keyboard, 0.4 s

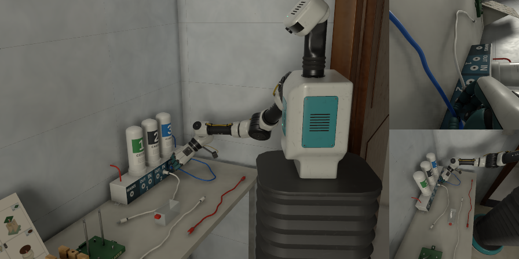R -123 795 1721, -55 77 32, -50 0 -86, 0, tips 17 37 106, 19 56 108, 7 44 65, -10 42 58, -21 41 53. Base. Camera 1646, -1 33 95, 100 4 0

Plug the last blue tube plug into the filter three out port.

> a1 r2 z8 thumb 0 -9 2 index -2 11 2 middle 0 -2 5 ring 0 -1 3 little 0 -2 6
